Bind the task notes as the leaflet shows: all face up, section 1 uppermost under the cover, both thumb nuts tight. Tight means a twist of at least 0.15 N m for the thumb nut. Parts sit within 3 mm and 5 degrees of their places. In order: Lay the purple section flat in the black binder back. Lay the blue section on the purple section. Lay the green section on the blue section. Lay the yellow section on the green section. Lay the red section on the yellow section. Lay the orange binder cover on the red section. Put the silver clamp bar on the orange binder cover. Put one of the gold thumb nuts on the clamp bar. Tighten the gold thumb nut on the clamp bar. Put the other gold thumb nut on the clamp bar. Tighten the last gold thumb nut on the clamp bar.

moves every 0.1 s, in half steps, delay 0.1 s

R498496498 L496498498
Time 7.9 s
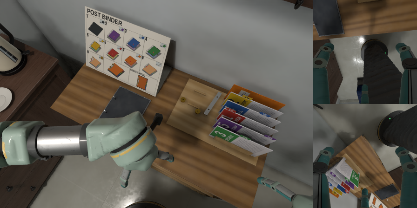C567 R575636233500600500400500505142t500418647i571541647m429541647e610572172 L486639267500600500600500495142t500582647i571459647m429459647e416579256

R498492498 L498492498
R498478498e500480504 L498478498e504484500
R496464496e500464504 L498464498e504468500
R496454496e500454504 L498456496e504458500
R496462496e499462506 L496464496e504466502
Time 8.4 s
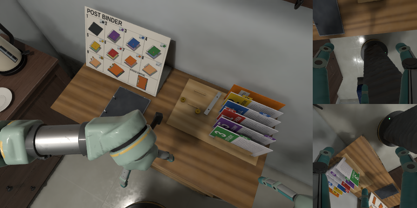C567 R575633233500600500400500505142t500418647i571541647m429541647e610570172 L486636267500600500600500495142t500582647i571459647m429459647e417577256

hold
hold
hold
hold
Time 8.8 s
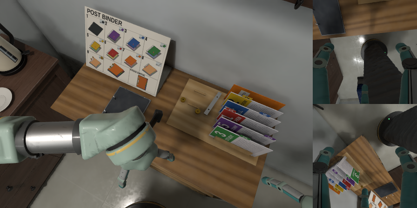C567 R574629233500600500400500505142t500418647i571541647m429541647e610566172 L486632267500600500600500495142t500582647i571459647m429459647e416573256

R498496498
hold
hold
B502501501
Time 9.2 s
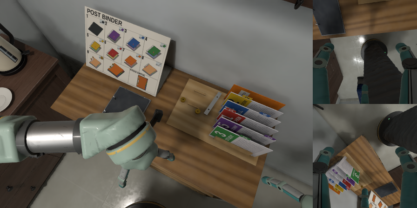C567 R575629233500600500400500505142t500418647i571541647m429541647e610566172 L486632267500600500600500495142t500582647i571459647m429459647e416573256

B507504503
B515509507
B524515511
B532520515
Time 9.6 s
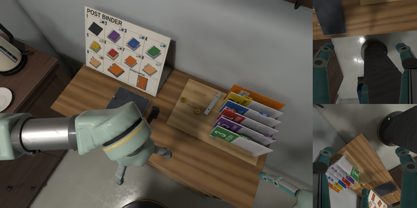C567 R573629236499600500400499505142t500418647i571541647m429541647e608566177 L484632269500600500600500496142t500582647i571459647m429459647e414573258

B539524518
B545527521
B549530522
B550531523
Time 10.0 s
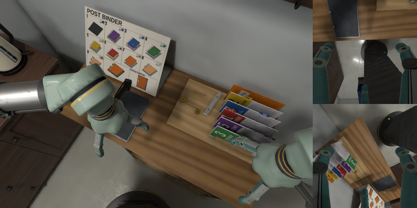C567 R557629262500600500400500499142t500418647i571541647m429541647e598565200 L466632290500600500600500502142t500582647i571459647m429459647e400573271

B551532524
B550531524
B548530522
B543527520
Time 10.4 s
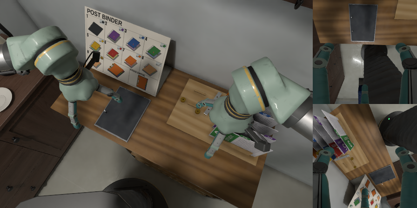C567 R540629286500600500400500493142t500418647i571541647m429541647e583566229 L448632308500600500600500508142t500582647i571459647m429459647e380573288

B538524518
B532519515
B524514511
B515509507
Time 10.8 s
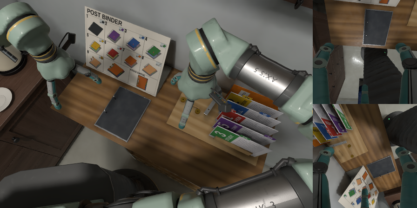C567 R521629308500600500401500487142t500418647i571541647m429541647e569566252 L428632325500600500599500514142t500582647i571459647m429459647e364573299

hold
hold
hold
hold
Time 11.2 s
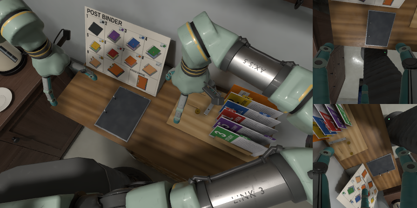C567 R519629310500600500401500486142t500418647i571541647m429541647e566566257 L426632326500600500599500514142t500582647i571459647m429459647e360572302

hold
hold
hold
hold
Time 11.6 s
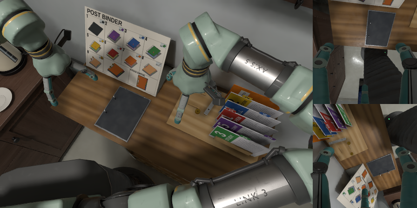C567 R519629310500600500401500486142t500418647i571541647m429541647e566566257 L426632327500600500599500514142t500582647i571459647m429459647e360573302

hold
hold
L500496496
hold
